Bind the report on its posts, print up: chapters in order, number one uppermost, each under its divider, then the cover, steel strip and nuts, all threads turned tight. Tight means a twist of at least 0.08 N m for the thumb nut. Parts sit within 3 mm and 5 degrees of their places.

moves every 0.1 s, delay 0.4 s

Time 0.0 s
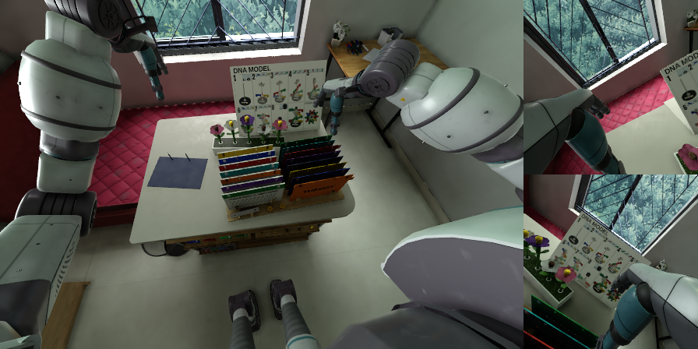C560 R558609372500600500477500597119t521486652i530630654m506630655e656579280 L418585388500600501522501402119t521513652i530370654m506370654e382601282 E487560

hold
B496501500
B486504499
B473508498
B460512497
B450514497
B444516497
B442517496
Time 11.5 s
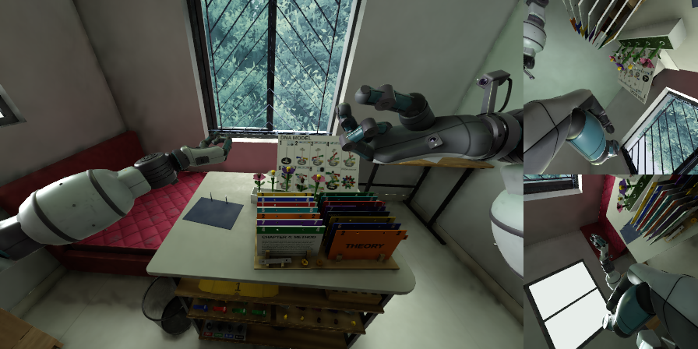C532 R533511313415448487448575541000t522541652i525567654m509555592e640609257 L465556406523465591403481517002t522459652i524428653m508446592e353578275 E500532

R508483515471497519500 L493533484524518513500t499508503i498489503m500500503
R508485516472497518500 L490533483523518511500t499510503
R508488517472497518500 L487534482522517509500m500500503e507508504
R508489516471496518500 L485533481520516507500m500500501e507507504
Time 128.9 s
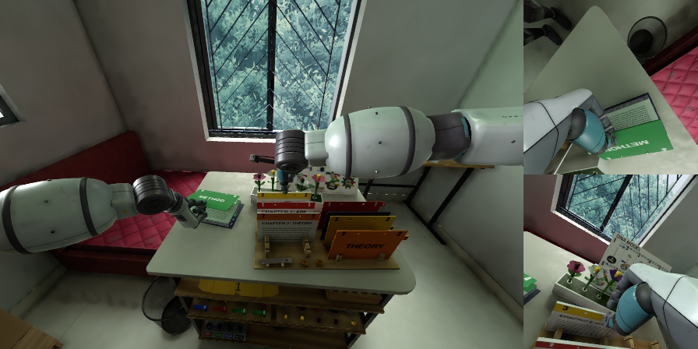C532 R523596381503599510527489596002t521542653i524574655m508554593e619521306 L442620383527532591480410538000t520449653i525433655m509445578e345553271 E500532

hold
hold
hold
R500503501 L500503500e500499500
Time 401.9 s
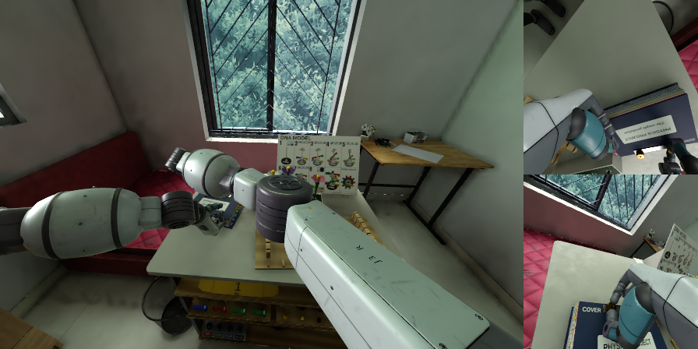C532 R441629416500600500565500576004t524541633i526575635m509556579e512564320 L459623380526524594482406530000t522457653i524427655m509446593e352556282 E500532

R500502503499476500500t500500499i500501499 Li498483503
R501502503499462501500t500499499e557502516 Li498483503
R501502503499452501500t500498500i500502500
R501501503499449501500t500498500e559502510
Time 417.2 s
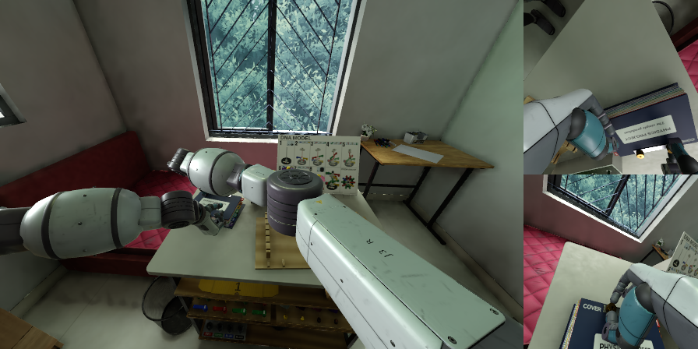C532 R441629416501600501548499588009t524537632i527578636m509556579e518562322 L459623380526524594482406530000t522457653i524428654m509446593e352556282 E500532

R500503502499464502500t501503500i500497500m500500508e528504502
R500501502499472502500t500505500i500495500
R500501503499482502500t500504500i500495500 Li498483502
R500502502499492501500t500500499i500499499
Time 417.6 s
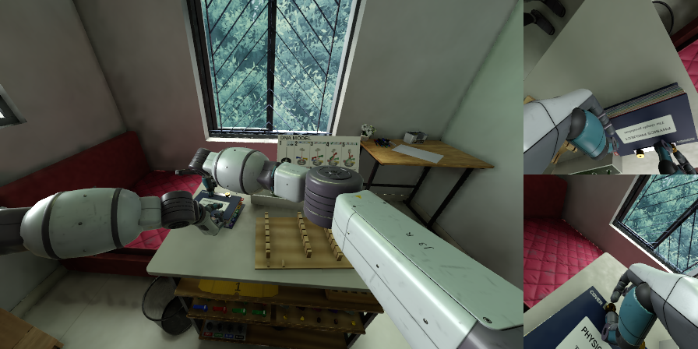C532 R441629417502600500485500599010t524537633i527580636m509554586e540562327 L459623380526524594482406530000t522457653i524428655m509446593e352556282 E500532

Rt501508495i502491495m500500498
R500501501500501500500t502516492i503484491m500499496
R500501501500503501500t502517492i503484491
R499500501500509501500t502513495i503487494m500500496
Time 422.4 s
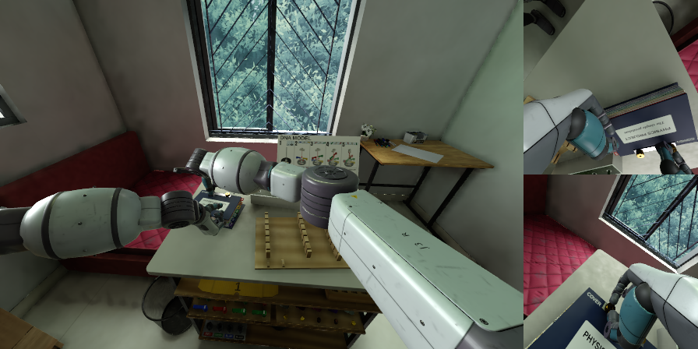C532 R442629417500600500509500600003t522541633i527573635m509556579e537562327 L459623380526525594482406530000t522457653i524427655m509446593e352556282 E500532

R499503501500503499500t501499500i500501500
R501503501500489499500t501498500i500501500
R501502502500477499500t501496500i500503500 Li498484502
R501502503499465500500t500495500i499503500e541500507
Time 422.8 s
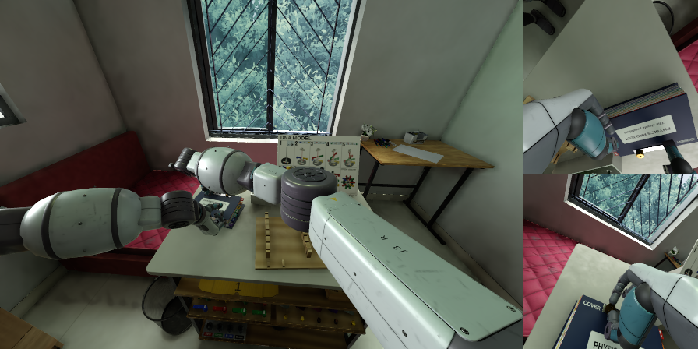C532 R442628416499600500543500590004t521540633i528574635m509556579e526562325 L460623380526524594482406530000t522457653i524426655m509446593e352556282 E500532

R500502503499457500500t500498500i499503500m500500501 Li498484502
R500502503499456501500t501501500m500499507e541501504
R499502502499460502500t502502500i499497500m500499514 Li498485502
R499500503500470502500t502505500i499495500
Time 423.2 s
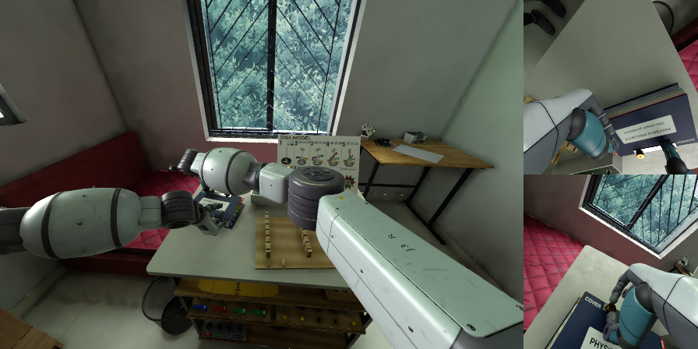C532 R442629416501600500521500598008t522537633i528577635m509555579e530562325 L459623380526525593482406530000t522457653i524427655m509446593e352556282 E500532

R500501503500481502500i500495500
R500502502500491501500t501504500i500500499 Li498484503
Rt501503498i501495497m500500499
R500502501499501500500t502512494i503487493m500500497
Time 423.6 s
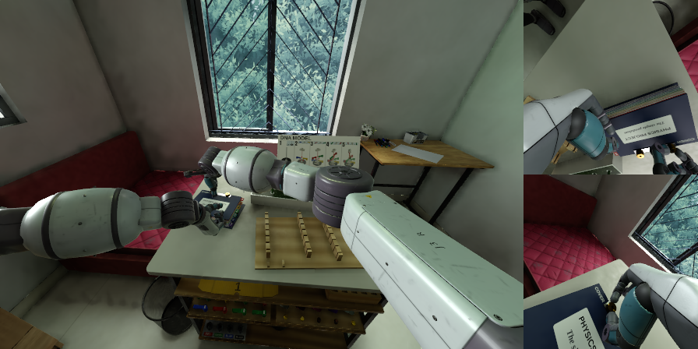C532 R441629417501600500462500592008t523537633i526577636m509554589e545562327 L459623380526525593482406530000t522457653i524428655m509446593e352556282 E500532

R500501501499504500500t502519490i504480489m500499496
R499501501500509500500i504480489m500500496
R499501500500516501500t502520490i503479488m500500496
R500501500500525500500m500500496e488494500
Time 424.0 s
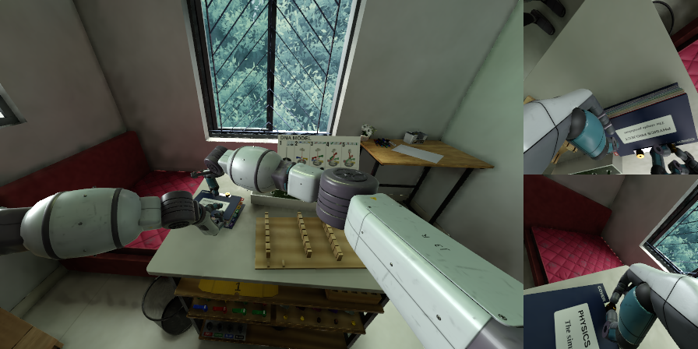C532 R442629417500600501451500587004t524541633i527575635m509554592e548564327 L459623380526524594482406530000t522457653i524426656m509446593e352556282 E500532

R501501500500531500500t505519491i504480489m500500496
R500501500500528499500t506517492i502481490m500500496
R500501501500520499500t507515492i502483491m500500496 Li499485502
R500501501501511499500t507514493i502486492m500500497
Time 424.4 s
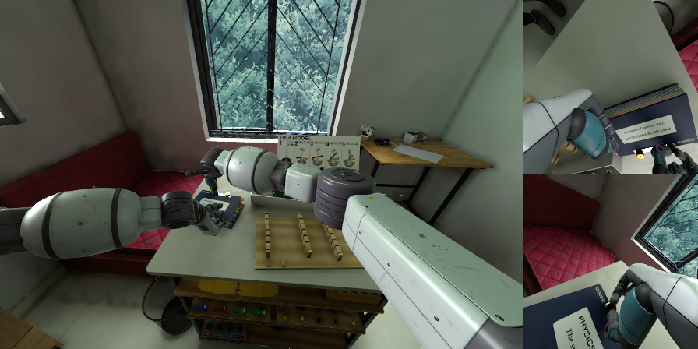C532 R441629417499600500468500595003t522541633i528574635m509554586e547564327 L459623380526525594482406530000t522457653i524427656m509446593e352556282 E500532

Rt507512494i501488494m500501497 Li499486501
Rt507511495i501490495
Rt507510495i501491496m500502499
R498502500500501500500t507509495i501493496
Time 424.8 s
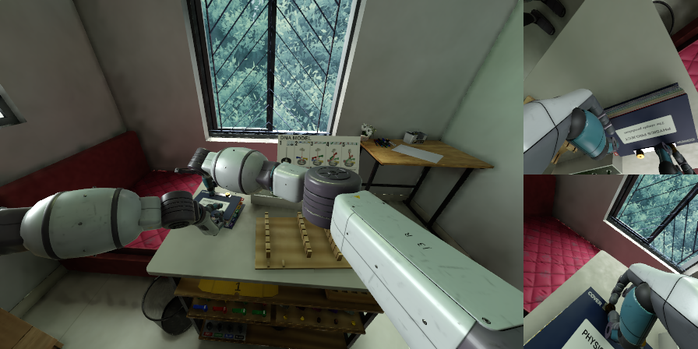C532 R442629417500600500503500600002t520541633i529573635m509554581e539562327 L459623380526525594482406530000t522457653i524427655m509446593e352556282 E500532

R498502500499505500500t506509496 Li498483503
R498502500499509500500i501493497
R498502500500512500500i501492496e487497498
R497502500500513500500t504507497i500495498 Li498483503
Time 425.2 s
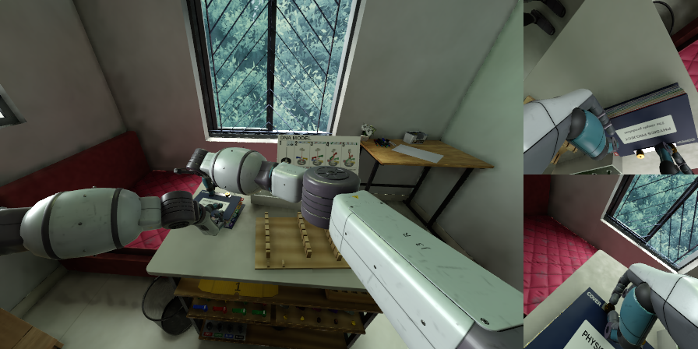C532 R442629417500600501504499600003t521541633i527572635m509556579e538562327 L459623380526525593482406530000t522457653i524429654m509446593e352556282 E500532

R498502500500509500500t501501499i500499499
R498502500500505499500t500499500i501500500 Li498482504
Ri501500500 L499507500i498483503
R499502501t500498501i500501500 L499504500
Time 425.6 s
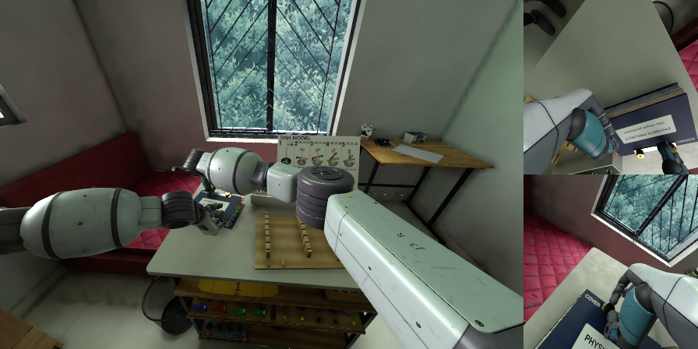C532 R442629417500600500518500598003t521541633i527573635m509556579e535562326 L459623380526525594482406530000t522457653i524428654m509446593e352556282 E500532

R500499501 L499499500
R501495501500499500500t500495500i499504499 L498493499t500501500i498484502
R503488499500497500500t501495500i499507499m500499505 L496487493t500505500i498484501
R506480496500494500500t502497500i499505500m500500507 L492481486t500507500i499486499
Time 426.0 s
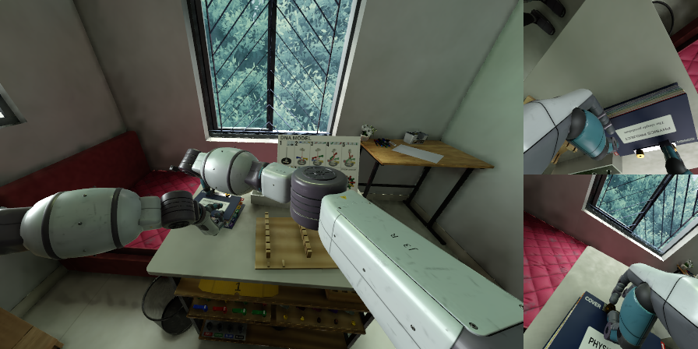C532 R442629416500600500525500597005t521540633i528574636m509556579e531562326 L459623380526525594482406530001t522457653i524426656m509446593e352556282 E500532

R512473491500488500500t502500500m500500507e535485507 L487478478i500501498e485488479
R518469487499482500500t502501500m500500507e548482507 L484478470i501510498e481487472
R523467484499479501500m500499506e555484505 L482480466i501512499e480489467
R524466484499477501500m500499505e555485501 L482481468e480491467
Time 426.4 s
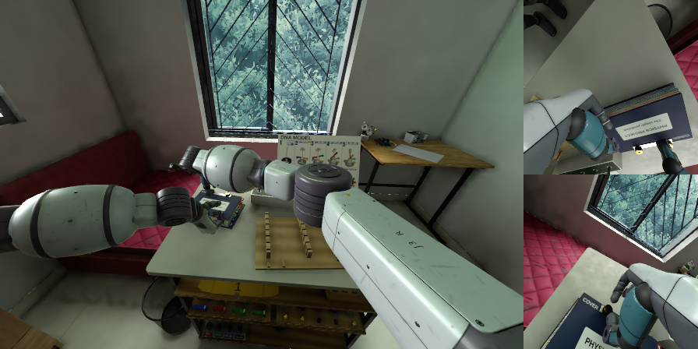C532 R443625415500600500522500598012t522535633i527580635m509555582e534560325 L458618377525525593482406530012t522460653i522409657m509446593e351554279 E500532

R523468484499476500500e551486499 L485485473e485493471
R520471486499479500500e543488497 L489489480
R516479489498484501500e531492497 L494495489
R511486493498489501500 L497499497
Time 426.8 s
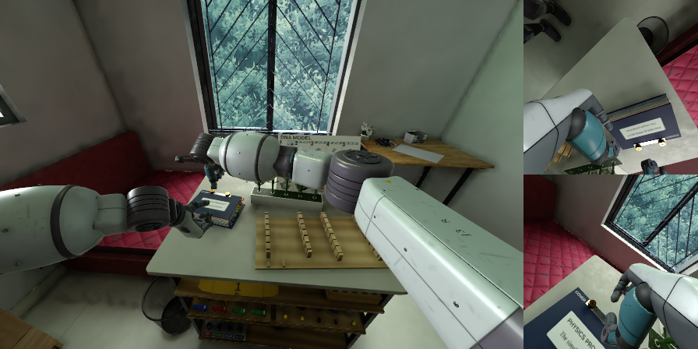C532 R451611410500600501495499600012t524535633i526581635m509555591e552553328 L451609365525524594482406529012t522464653i523417655m509446593e343549268 E500532

hold
hold
hold
R500500500
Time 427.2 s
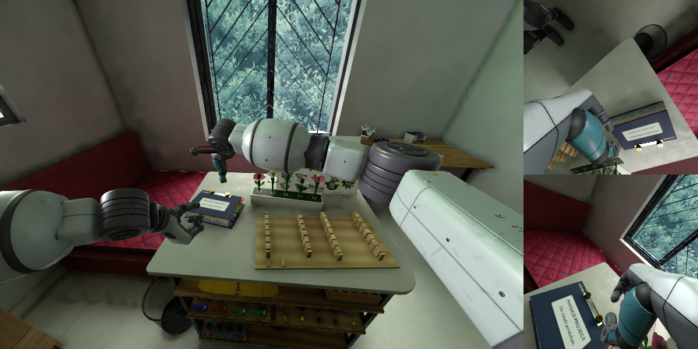C532 R458600404500600501467499594012t524535633i526581635m509554593e571548328 L447605357525524594482406529011t521464653i523419655m509446593e338547259 E500532

hold
hold
L500500500
hold
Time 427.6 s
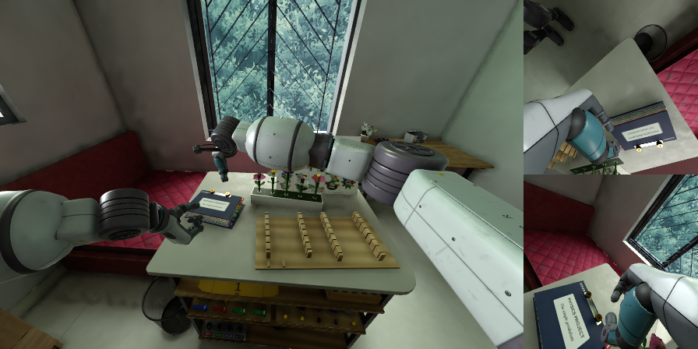C532 R459599403500600500465500594012t524535633i526581635m509554593e573548327 L447605357525524594482406530011t521464653i523419655m509446593e338547258 E500532

R500499499
hold
hold
hold
hold
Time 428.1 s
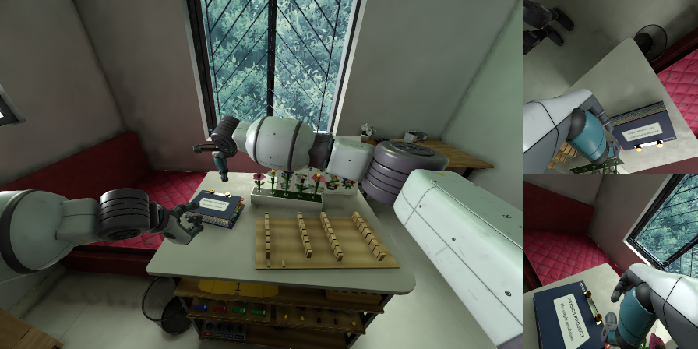C532 R459599403500600500465500594012t524535633i526581635m509554593e573548327 L447605357525525594482406530011t521464653i523419655m509446593e338547258 E500532

hold
hold
hold
hold
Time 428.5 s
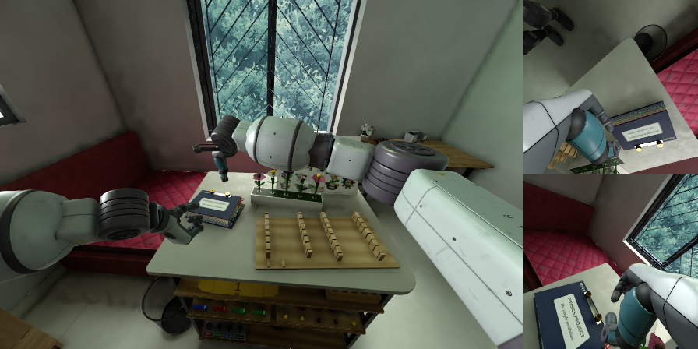C532 R459599403500600500465500594012t524535633i526581635m509554593e573548327 L447605357525524594482406530011t521464653i523419655m509446593e338547258 E500532

hold
hold
hold
hold
